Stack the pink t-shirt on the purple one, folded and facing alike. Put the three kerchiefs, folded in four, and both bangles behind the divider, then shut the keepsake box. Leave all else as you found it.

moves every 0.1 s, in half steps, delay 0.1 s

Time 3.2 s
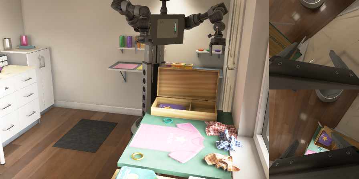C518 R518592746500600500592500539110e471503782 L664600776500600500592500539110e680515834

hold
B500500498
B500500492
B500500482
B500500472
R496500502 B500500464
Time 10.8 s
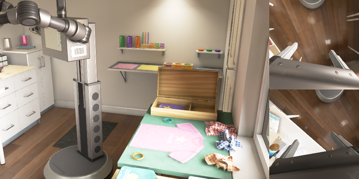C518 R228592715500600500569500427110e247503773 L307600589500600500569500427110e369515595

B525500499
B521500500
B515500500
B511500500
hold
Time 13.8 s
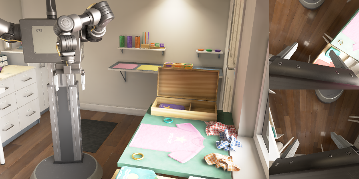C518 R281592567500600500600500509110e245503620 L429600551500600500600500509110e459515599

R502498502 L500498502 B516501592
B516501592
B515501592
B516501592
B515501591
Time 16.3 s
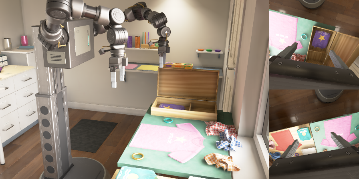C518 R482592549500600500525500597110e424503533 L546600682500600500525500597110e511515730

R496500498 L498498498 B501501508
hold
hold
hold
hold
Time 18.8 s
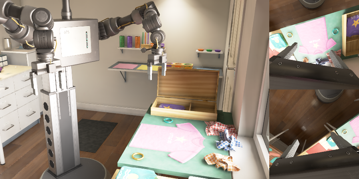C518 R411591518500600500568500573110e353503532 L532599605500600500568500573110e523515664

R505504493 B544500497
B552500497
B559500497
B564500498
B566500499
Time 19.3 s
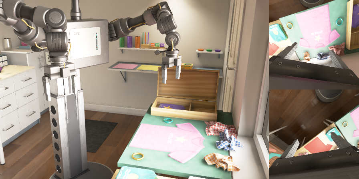C518 R432592498500600500568500573110e375503512 L553600585500600500568500573110e545515644

B568500499
B567499499
B564499499
B558499500
B551500502
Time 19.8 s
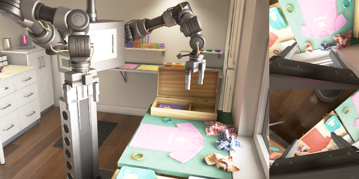C518 R457592475500600500568500573110e399503489 L578600561500600500568500573110e569515621

B542500502
B533500501
B521500499
B509500500
B502500508
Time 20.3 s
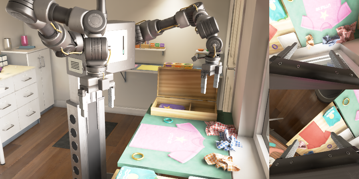C518 R468592465500600500568500573110e410503479 L589601551500600500568500573110e579515612

R493496505 B500500521
L499498506 B500500538
R510500503 L507504505 B500500553
R512500501 B500500564
L505502505 B500500571
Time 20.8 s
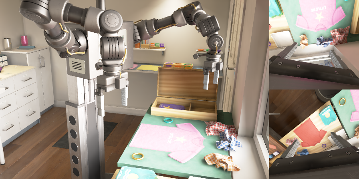C518 R489592470500600500558500582110e430503475 L597600572500600500558500582110e580515630

R500498502 B500500575
B499500575
B499500573
B500500567
R500500500 B500500558
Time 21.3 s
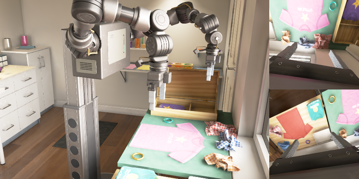C518 R524592484500600500537500593110e462503475 L604600610500600500537500593110e575515659

L500500498 B500500546
B500500531
R494498497 L496496496 B500500515
R493500495 L497498494
hold
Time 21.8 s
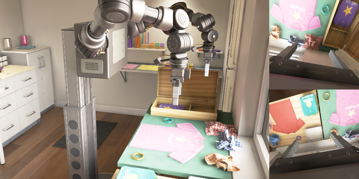C518 R540592495500600500525500597110e484503479 L605600629500600500525500597110e569515677

R498502496
hold
hold
hold
hold
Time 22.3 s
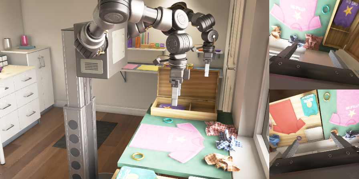C518 R540592494500600500525500597110e483503479 L605600628500600500525500597110e569515676

hold
hold
R498498498
R495496491500500498500
R490494483
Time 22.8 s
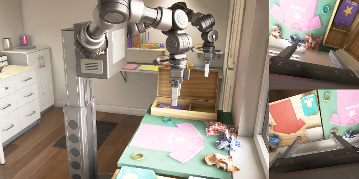C518 R539592494500600500525500597110e483503479 L605600628500600500525500597110e569515676

R483494474500498496500
R478494467502498496500e461498485
R472492461503496494500e452498484
R469492458503496492500e444500481
R465494456503496490500e436508478
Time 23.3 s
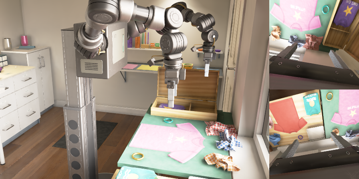C518 R534590486504600502523497597110e474503475 L605600628500600500525500597110e569515676

R459498455505494491500e430514476
R455504456507492491500e424522475
R452510460507490489500e420530475
R452516466510488487500e418540474
R455524475512486485500e418548476
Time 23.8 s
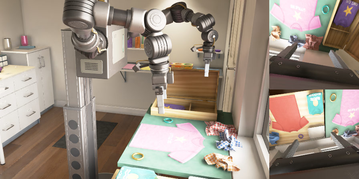C518 R523591474514599509515489598110e452510468 L604600628500600500525500597110e569515676

R457534485514484484500e420562477
R464544498514480480500e426576479
R475552511517478478500e434584482
R485558522517476478500e449592486
R496562536519476478500e461604487
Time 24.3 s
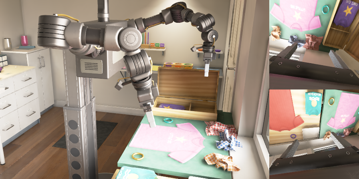C518 R515601474527593525496475597110e436525463 L604600628500600500525500597110e569515676

R507568547519478478500e475614491
R519570559520482480500e495614495
R530572568522484484500e512614499
R539574577523484489500e530610504
R550570586521484490500e550604506
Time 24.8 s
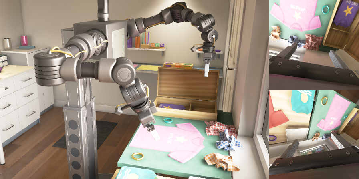C518 R519619488536581546475461588110e432553461 L604600628500600500525500597110e569515676

R555564595521482494500e567594510
R562558610518478498500e585588516
R565548614514476498500e599570518
R564538620508472497500e608554523
R564528622504468496500e618540528
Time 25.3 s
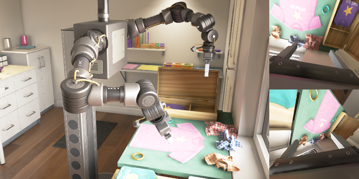C518 R534634514528571565457449575110e450576464 L604600628500600500525500597110e569515676

R560518620500464496500e625524533
R555514613494462497500e629504535
R548508604488462497500e626490539
R543504594485462494500e622476543
R539500581481462494500e617462548
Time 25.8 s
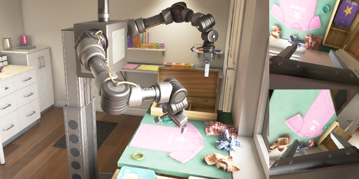C518 R548638543508573568434453559110e482581473 L605600628500600500525500597110e569515676

R534498566477464493500e611448549
R532496550473466493500e603442552
R530494536471468493500e592434553
R532492522469470492500e580428554
R529490507467474492500e568428552
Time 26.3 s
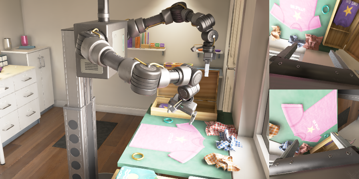C518 R557637557494586551416469544110e509568486 L605600628500600500525500597110e569515676

R531488496467476492500e560428553
R532484488467480492500e550426552
R532482482469482490500e543430547
R529480477471484491500e533436542
R527478475473488493500e527440541
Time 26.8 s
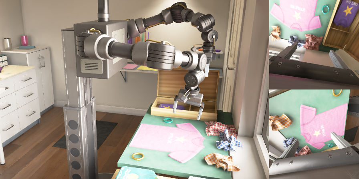C518 R565634555494597523406487533110e524550499 L605600628500600500525500597110e569515676

R525478475475490493500e522448537
R523482477479492493500e518458536
R521480478483494494500e511462525
R514484484484496496500e511472525
R510488487488496497500e508480519
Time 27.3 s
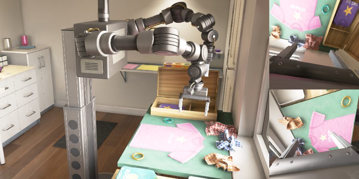C518 R571629549499600504404498527110e529537508 L605600628500600500525500597110e569515676

R507492493
hold
hold
hold
R500502500500500500460 L498502500500502500460
R500504502500500500460 L498506500500506500460
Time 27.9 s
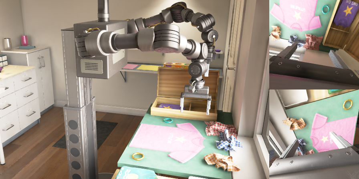C518 R572628547500600500403500526110e530535510 L605600628500600500525500597110e569515676

R502510504500500500460 L496518498500512500460
R502516504500500500460 L495530493500520500460
R501524506500500500467 L491542491500528500460
R503528506 L491546489500532500469
R503528508 L491548491500534500500
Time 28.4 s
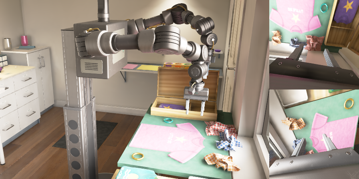C518 R572631548500600500403500526050e531537511 L603606627500600500538500592063e570518676

R503528508 L489550489500534500500
R503528508 L489550489500536500500
R503528506 L489550491500536500500
R503528506 L491550491500534500500e503520488
R503530508 L489550491500534500500e504520486
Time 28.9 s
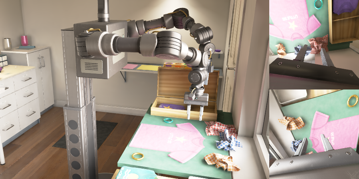C518 R573639550500600500403500526046e533543514 L601620624500600500567500574046e572526672

R503528508 L489548489500534500500e504524484
R503528506 L489548489500536500500e504524486
R503528508 L489552491500536500500
R503528508 L489550489498534500500
R503530508 L489552489498534500500e505542493
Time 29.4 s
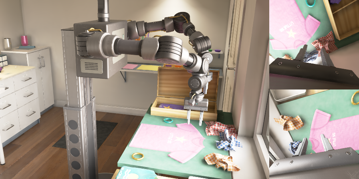C518 R574645552500600500403500526046e534547516 L598631622500600501585500553046e572531669

R503528508 L491550491500534500500e503540488
R503528508 L489550491500536500500e502540484
R503528508 L491548489500536498500e502538486
R503528506 L489548489500534498500e503542492
R503528506 L489550491500534500500
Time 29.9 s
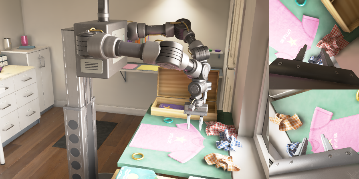C518 R575653554500600500403500526046e535553520 L596644619500600500597500524046e573541666

R501530506 L489552491500534500500
R503528508 L491550489500534500500
R503528508 L489550489500534500500
R503528508 L489548491500534500500e495542487
R503532506 L491550491500532500500
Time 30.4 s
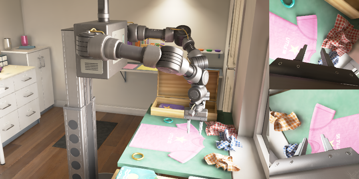C518 R576661556500600500403500526046e536560524 L593658616500600500600500491046e572552660

R503538506 L491552491500526500500e493552487
R501546506 L495556493498518500500e493554491
R502552504 L496558498500510500500
R500558504 L498560498
R500560502 L498560498
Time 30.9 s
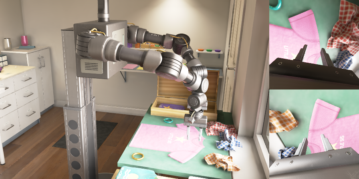C518 R577671558500600500403500526046e536566527 L592671614499600500597501474046e571563658

R500552500 L500554498
R500544502 L500546498e485548492
R500530502 L498530498
R500516500498500500500 L500516500
hold
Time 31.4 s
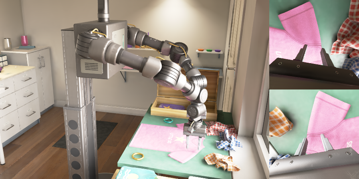C518 R576683558500600500403500526046e535576533 L591683614499600501597501474046e567574654

hold
hold
hold
R500504500 L500504500
R500508502 L498508502
R500514502 L498514502498500498500
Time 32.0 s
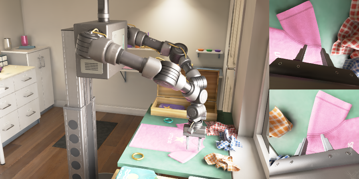C518 R577684558500600500403500526046e535576533 L592684614500600500597500474046e567575654

R500518500 L500516502
R500518500 L500516500
R500512500502500498500 L500512500
Re502498500 L500508500500500500497
L500508500500500500490
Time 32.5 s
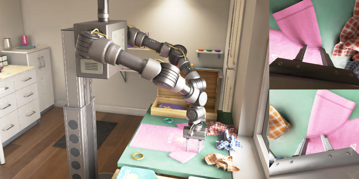C518 R577687558500600500403500526046e535579535 L591687614501600500597499474046e566578654

R500508500 L500508500500500500490
L500508500500500500505
L502508500500500500509
hold
hold
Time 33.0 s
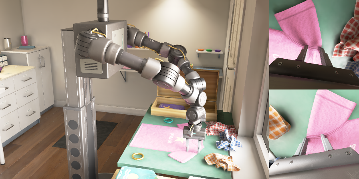C518 R577687558500600501403500526046e535578535 L591687614500600500597500474047e566578653

hold
hold
R500508500500500500497 L500506500500500498497
hold
L502508498500500500497
R500508500498500500497
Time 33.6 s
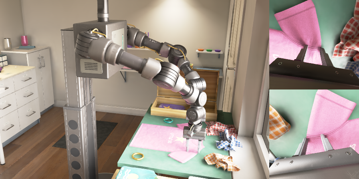C518 R577687558500600501403500526043e535578535 L591687614500600500597500474041e565578653

L502506500500500498497
R502508500500500498497
L502508500500500500497
R502508498500500498497
L502508500500500500497
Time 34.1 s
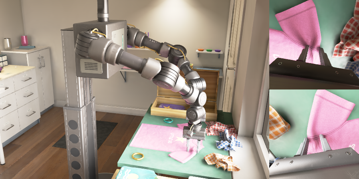C518 R576687558500600501403500526038e535578535 L591687614500600500597500474036e565578653

R502508498500500500497
L502506500500500498497
R500508498498500500497
L502508500500500500497
R502508498500500498497
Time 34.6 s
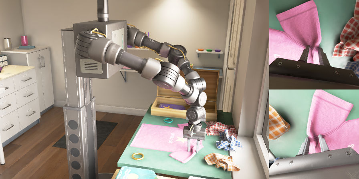C518 R576687558500600500403500526031e535578535 L591687614500600500597500474031e565578653

L502508500500500500497
R502508498500500500497 L502508500500500498500
L500508500500500498497
R500508500498500500497
L502508500500500500497
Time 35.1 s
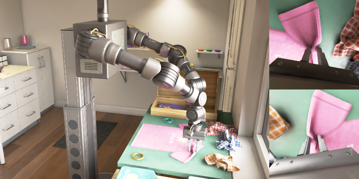C518 R576687558500600501403500526026e535578536 L591687614500600500597500474023e566578653

R502508498500500498497
L502508500500500500497
R502508498500500500497
L502508500500500500497
R500508498500500500497
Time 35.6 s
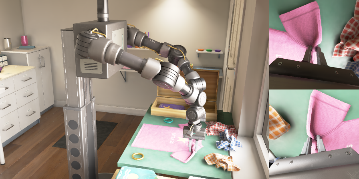C518 R576687558500600501403500526019e535578535 L591687614500600500597500474018e566578653

L502508500500500500497
R502508498500500500497
L502508500500500498497
R502508498498500500497
L500508500500500500497
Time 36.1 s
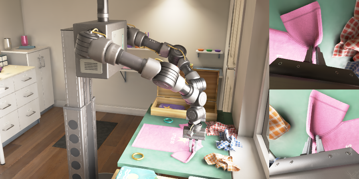C518 R576687558500600501403500526014e535578535 L591687614500600500597500474012e566578653

R500508498500500500497
L502508500500500500497
R500508498500500500497
hold
hold
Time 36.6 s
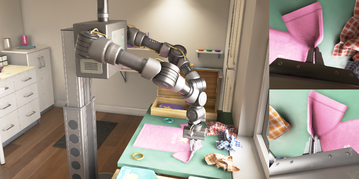C518 R576687558500600500403500526005e535578535 L591687614501600500597499474006e566578654

hold
hold
R502506498500500500492 L500506500500500500497
R502502498 L500502500
R502494498 L502494500
R502484498 L502484500
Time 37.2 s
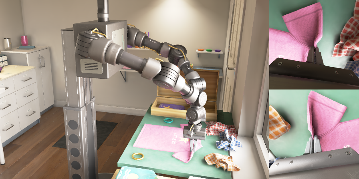C518 R577687558500600501403500526004e535578535 L591687614501600500597499474004e566578654

R500474498 L502474502
R500466498 L502466502
R502462500 L502462500
R504460500 L502460498
R506456499 L506456499
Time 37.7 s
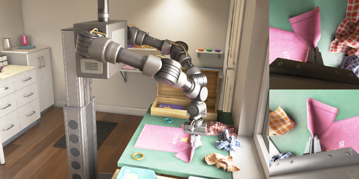C518 R577680558500600501403500526004e536573532 L592679614501600499597499474003e568572656

R506450497 L506450499
R506444497 L506444497
R506442497 L506442499
R508442497 L508442499
R508442497 L510440499e507450507
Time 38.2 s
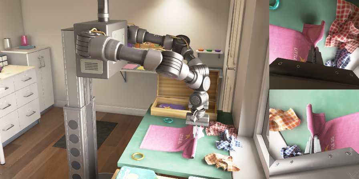C518 R579666558500600501403500526004e537564528 L594666613501600500597499474003e571563659

R508442497 L510442499
R510440497e503454494 L510442499
R508442497e502454496 L506442497
R508440497 L508440499
R508440497 L508440499
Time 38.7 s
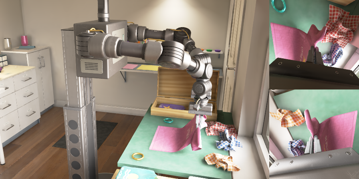C518 R581651557500600500403500526004e537553526 L596651613501600500597499474003e573552661

R508442497 L508442499
R508442497 L510440497
R508440497 L508442497
R508440497 L508442497
R508442497 L508440499
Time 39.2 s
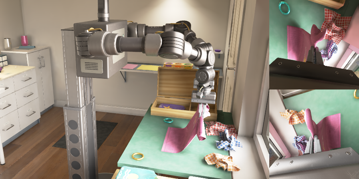C518 R584636556500600501403500526004e537543524 L598636612501600499597499474003e573542662

R508442497 L508442499
R508440497 L508442499
R508440497 L508442497
R508442497e495452509 L508440499
R508442497e493448511 L510440499e491458493
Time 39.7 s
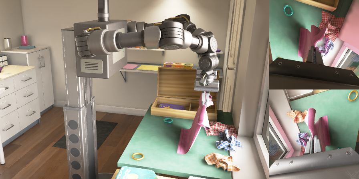C518 R586621555500600501403500526004e536534525 L601621612501600499597499474003e572533663

R508440497e492446513 L508440499e489456493
R508440497e492454513 L508440499e489458491
R508442497 L508442497e487458490
R506450497 L508450499e485458488
R506458497e493468511 L506458499e487464490
